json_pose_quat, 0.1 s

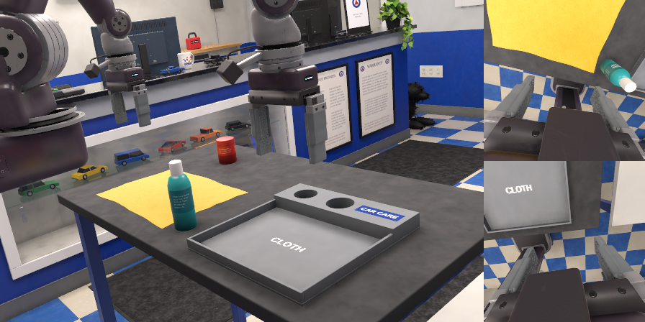R 324 -433 247, 0 0 -100, 0 -100 0, 94. L 396 127 238, 0 0 -100, 0 -100 0, 94. Base. Camera -201 -907 451, 64 71 -29, 71 -69 -12
{"right": {"position": [0.324, -0.433, 0.247], "rotation": [0.000, -1.000, 0.000, 0.002], "gripper": 0.094}, "left": {"position": [0.396, 0.127, 0.238], "rotation": [0.000, -1.000, 0.000, 0.001], "gripper": 0.094}, "base": [0.000, 0.000, 0.000]}

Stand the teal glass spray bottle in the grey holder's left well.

{"right": {"position": [0.324, -0.434, 0.246], "rotation": [0.001, -1.000, 0.000, 0.002]}, "left": {"position": [0.396, 0.126, 0.238], "rotation": [0.001, -1.000, 0.000, 0.002]}, "base": [0.046, -0.018, -0.098]}
